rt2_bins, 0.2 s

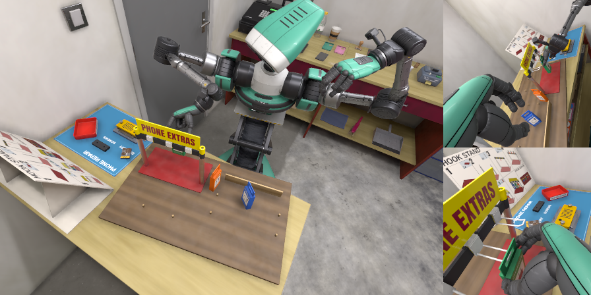R 526 -266 171, 69 7 -72, 5 -100 -5, 47, tips 15 14 124, 24 76 125, 6 76 125, -10 43 56, -22 42 51. L 385 198 422, 13 -23 -96, -47 84 -26, 24, tips 15 -27 125, 24 -66 126, 6 -66 125, -10 -40 66, -21 -39 60. Base. Camera 1059 23 808, -64 -14 -75, -30 95 8

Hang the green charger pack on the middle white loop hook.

0 137 128 126 128 128 129 169 128 128 128 128 128 128 128 128 128 128 128 128 128 128 128 128 128 128 128 128 128 191 128 128 128 128 128 128 128 128 128 128 128 128 128 128 128 128 128 128
